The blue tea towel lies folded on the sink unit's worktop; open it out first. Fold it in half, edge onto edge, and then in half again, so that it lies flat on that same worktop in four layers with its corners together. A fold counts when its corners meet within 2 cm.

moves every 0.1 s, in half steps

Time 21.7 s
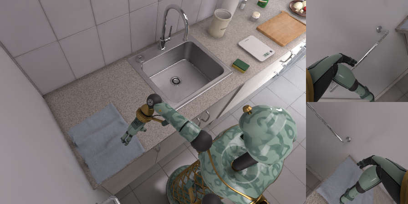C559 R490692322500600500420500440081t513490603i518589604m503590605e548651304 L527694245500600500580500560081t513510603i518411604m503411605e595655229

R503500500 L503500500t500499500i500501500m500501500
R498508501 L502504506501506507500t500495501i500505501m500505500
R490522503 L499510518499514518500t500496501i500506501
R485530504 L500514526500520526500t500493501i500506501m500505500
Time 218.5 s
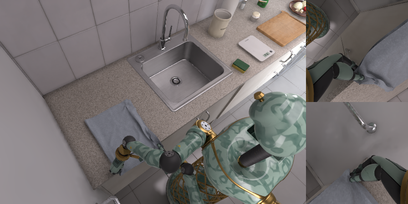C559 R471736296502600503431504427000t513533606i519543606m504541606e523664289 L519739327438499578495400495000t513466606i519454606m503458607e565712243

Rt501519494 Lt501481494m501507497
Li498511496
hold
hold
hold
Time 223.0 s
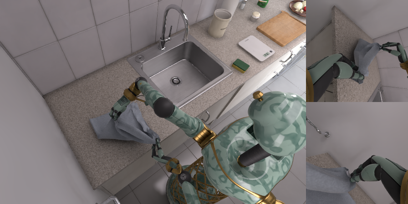C559 R466700348467590472431457442000t512533606i518543606m503541606e518648333 L513710324484489598580440506000t514466606i517454606m504458607e562695234

R515448536488506517500 L492428496487506528500
R516446533487508515500 L492424496487506528500
R516444533487508515500 L492422496488506530500
R516444533488506517500i499489496 L491420495488506530500
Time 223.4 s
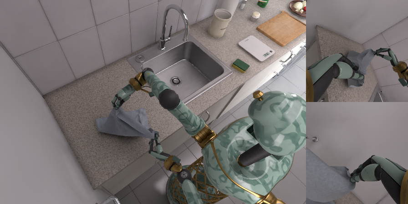C559 R469688356455583466434444450000t512533606i518543606m503541606e523645340 L511694324490496599591460507000t514466606i517454606m504458607e562681234

R516444531488506517500 L491420495487506528500
R515442526488508517500 L492418496487504528500
R514438522488508517500 L495416496492498526500
R515434519488506517500 L496416495497492522500
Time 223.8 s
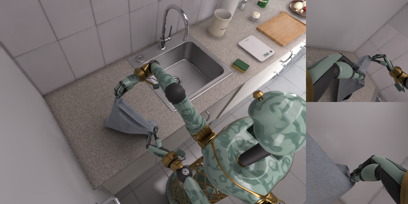C559 R470676362445574462439433458000t513533606i519542606m503541606e529642344 L508679323493504600597478507000t514466606i517454607m504458607e565666236

R515432516489506519500 L496414495500488520500
R515430513488506520500 L498412497502488519500
R514430512488506520500e505496504 L498410497500488520500
R513436510491506517500 L498418497499488518500
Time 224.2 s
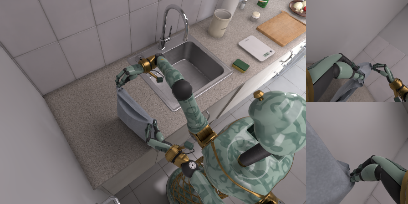C559 R473659366432560458449420469000t513533606i519542606m503540606e533639345 L507657322484503599598495517000t514466606i517454607m504458607e570655239

R509462505495504509500 L500450497501494512500
R504486502
R502498499498500501500 L502498499
hold
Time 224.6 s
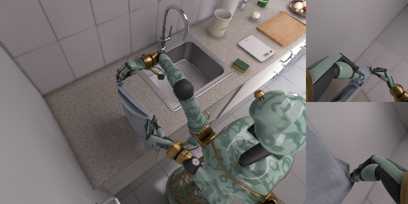C559 R473653367429556458451417472000t513533606i519542606m503540606e534639345 L506651322481502598598499519000t514466606i517454607m504458607e572652241

hold
L507500499
hold
hold
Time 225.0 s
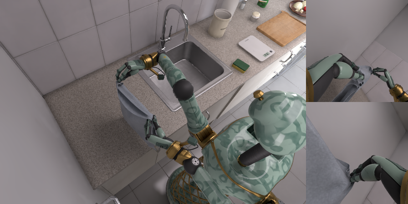C559 R473653367429556457452417472000t513533606i519542606m503540606e535639345 L506651322481501598598499519000t514466606i517454607m504458607e572652241

R506500498
hold
R504500499
hold
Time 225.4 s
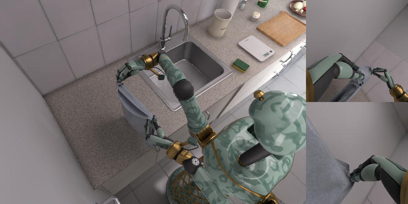C559 R474654366429556457452417472000t513533606i519542606m503540606e535639345 L506651322481501598598499519000t514466606i517454607m504458607e572652241

hold
hold
hold
hold
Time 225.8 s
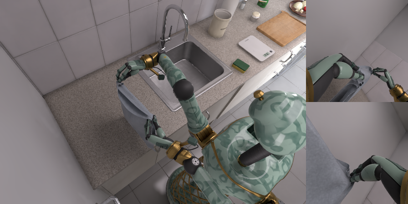C559 R474654367429556457452417472000t513533606i519542606m503540606e535639345 L506651322481501598598499519000t514466606i517454607m504458607e572652241

hold
hold
hold
hold
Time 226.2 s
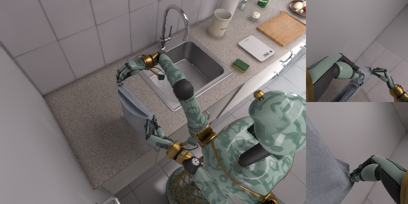C559 R474654366429556457452417472000t513533606i519542606m503540606e535639345 L506651322481501598598499519000t514466606i517454607m504458607e572652241

hold
hold
hold
hold
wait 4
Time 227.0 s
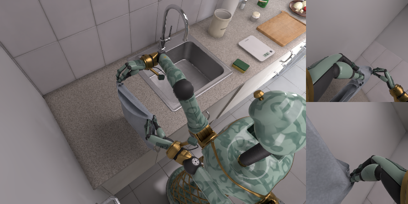C559 R474654366429556457451417472000t513533606i519542606m503540606e535639345 L506651322481501598598499519000t514466606i517454607m504458607e572652241

hold
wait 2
R508502504 L513502507497502500500
R513504510502500499500 L522506516496504498500
R517506512503500498500 L528506519496504495500
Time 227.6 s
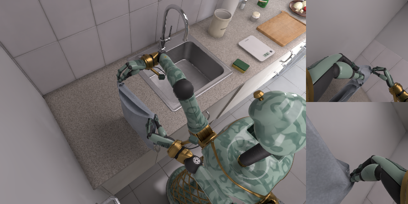C559 R475654368429557458451418471000t513533606i519542606m503540606e535639346 L508651324482503598598499518000t514466606i517454607m504458607e572651242

R516506511 L528506519496504495500
R513508507502498499500 L525508519495506496500
R509510505503498498500 L519512515496506498500
R504516505504500495500 L512518509498506497500
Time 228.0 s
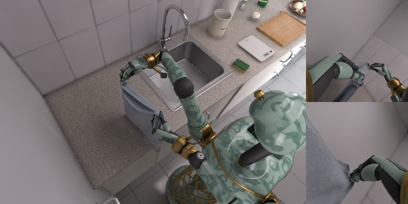C559 R477656370431558458450419470000t513533606i519542606m503540606e535640348 L512653328486507599599497514000t514466606i517454607m504458607e574649244

R500522500505498494500 L505522504
R494524495505498494500 L499524498499504498500
R488524491504498492500 L494526495497504500500
R483522488504498495500 L488524491498500501500
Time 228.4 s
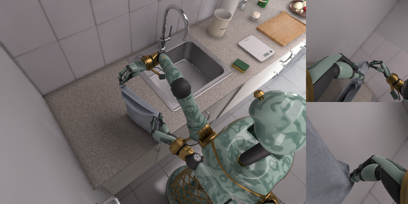C559 R475661369435564459446423466000t513533606i519542606m503540606e532641348 L511659329489508599599495511000t514466606i517454607m504458607e571652243

R476518486504498495500 L481520489501496502500
R474516482 L476518486504496502500
R471514479503498498500 L474518482502494503500
R469512476503496498500 L472514477502492503500
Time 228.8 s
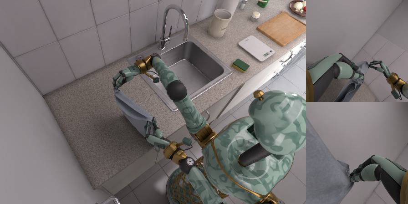C559 R468666366437567460444425464000t513533606i519542606m503540606e529643346 L505663326486507599599496514000t514466606i517454607m504458607e567658241

R468512475504496495500 L472512474502490503500
R469510473504498495500 L472512474502490503500
R469510471504498495500 L471512472502490503500
R469510471504498495500 L472512471502490503500
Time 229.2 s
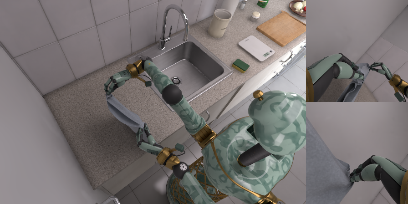C559 R460668360441570460442429460000t513533606i519542606m503540606e525644343 L498665320479504598598498521000t514466606i517454607m504458607e565663240

R472508474503498498500 L473512472502490503500
R485506484502498499500 L485508484
R498502494 L499502496
L506498501500498500500
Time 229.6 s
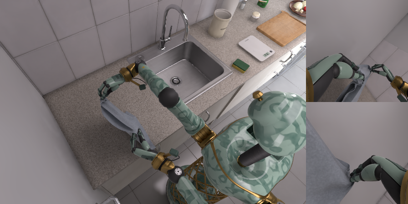C559 R455670356443572460441431459000t513534606i519542606m503540606e523646342 L493667316475503597597499525000t514466606i517454607m504458607e564666239

L507498499
hold
hold
hold
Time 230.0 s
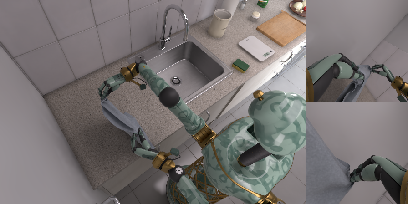C559 R456670356443572460441430459000t513534606i519542606m503540606e523646342 L493667316474503597597499526000t514466606i517454607m504458607e564666239

hold
hold
hold
hold
hold
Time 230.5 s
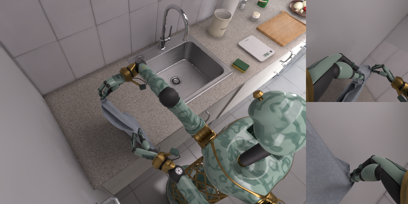C559 R456670356443572460441430459000t513534606i519542606m503540606e523646342 L493667316474503597597499526000t514466606i517454607m504458607e564666239

R493516491504498495500 L493520488500498500500
R482534484508496491500 L480542478499494498500
R474542480508494491500 L473550472500492497500
R474542480507494489500 L473548472499492498500
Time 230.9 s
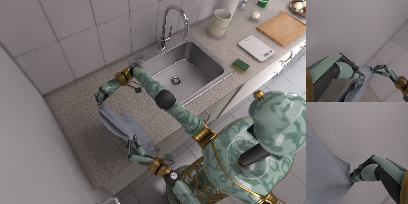C559 R451677353449577462439436453000t513534606i519542606m503540606e519649341 L488676312470504595595498530000t514466606i517454607m504458607e562672238

R480542480509494488500 L476548473499492498500
R482542481510494490500 L479548473499490498500
R482542476510492490500 L481548472499488498500
R480544475510492487500 L479550470498488497500
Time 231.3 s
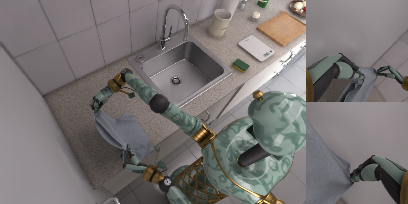C559 R446687349458584465436446446000t513534606i519542606m503540606e515654340 L482686306463505593593497537000t514466606i517454607m504458607e561681237

R479548473510492487500 L479552470496488495500
R478548472511492489500 L479552470496488495500
R479548473511492489500 L478552469496488495500
R482544474510492490500 L482548471496488495500
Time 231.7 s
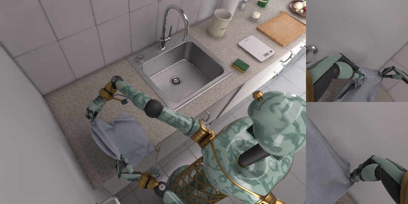C559 R440698343469590470435457437000t513534606i519543606m503540606e510662339 L475698299455509589589494545000t514466606i517454607m504458607e560688238

R492526483506494495500 L492528481498492497500
hold
R509498498500500500500
L507498499
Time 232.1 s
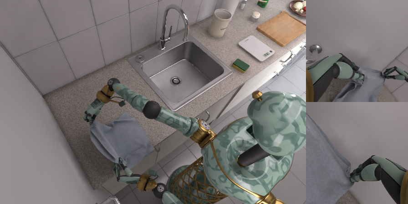C559 R439701342471591471436459435000t513534606i519543606m503540606e508665339 L474701298453510588588494547000t514466606i517454607m504458607e560690238

hold
hold
hold
hold
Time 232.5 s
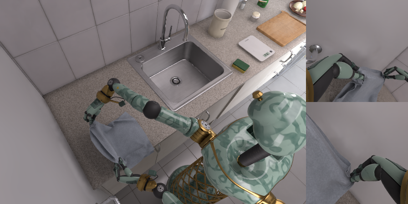C559 R439701342471591471436459435000t513534606i519543606m503540606e508665339 L474701298453510588588494547000t514466606i517454607m504458607e560690239

R508500497
hold
hold
hold
R499496493498502504500 L506496498
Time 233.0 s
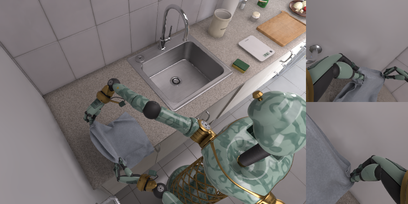C559 R439701342471591471436459436000t513534606i519543606m503540606e508665339 L474701298453510588588494547000t514466606i517454607m504458607e560690239

R492494486495504506500 L503494498
R491492485493506508500 L503492498501498502500
R489492486493506508500 L505492496
R489492486493504508500 L505492496
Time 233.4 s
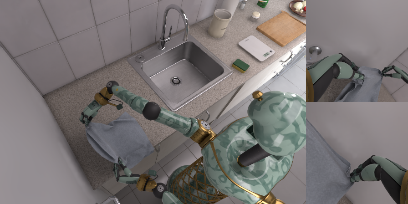C559 R435699339465588468436452440000t513534606i519543606m503540606e508665338 L474699297453509587587494548000t514466606i517454607m504458607e560689239

R490492487493504508500
L504496499
R505498496
L507498499
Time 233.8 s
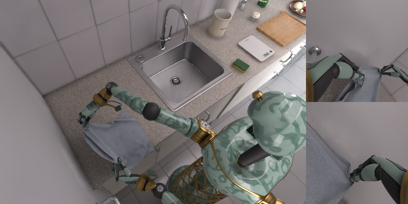C559 R433698337462586466436449443000t513534606i519543606m503540606e508666338 L473699297453510588587494548000t514466606i517454607m504458607e560688239

hold
hold
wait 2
L509498498
R509498498
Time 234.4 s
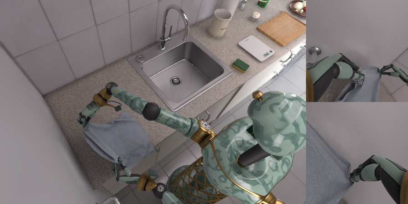C559 R433698337462586466436449443000t513534606i519543606m503540606e508666338 L474698297453509588587494548000t514466606i517454607m504458607e560688239

hold
hold
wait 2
R525498516503496500500 L517504509489504509500
R545498531507492502500 L528510523478510517500
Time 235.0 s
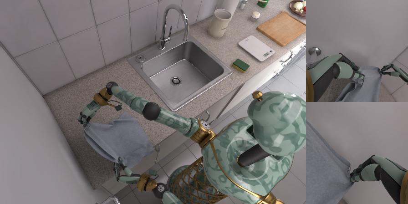C559 R434698339462586466437449441000t513534606i519543606m503540606e508665338 L475699298453511588588498547000t514466606i517454607m504458607e560689238

R550498535507488502500 L534512527472512519500
R545500531508488501500 L532514525472512519500
R539506528510488500500 L528516523475512517500
R534510524510486500500 L526520520478510517500e499528508
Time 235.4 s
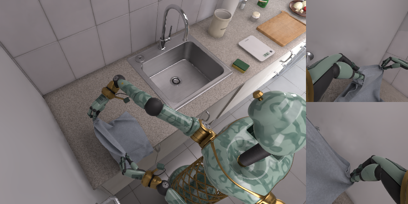C559 R442698346464588468442452434000t513534606i519542606m503540606e510663342 L480702303458522588591517539000t514466606i517454607m504458607e561690237

R530514519510484500500 L526522518476508518500
R528518516511486501500 L526524518476508518500
R528520516511486501500 L526524520476508518500
R529518518510486500500 L528524519476508518500
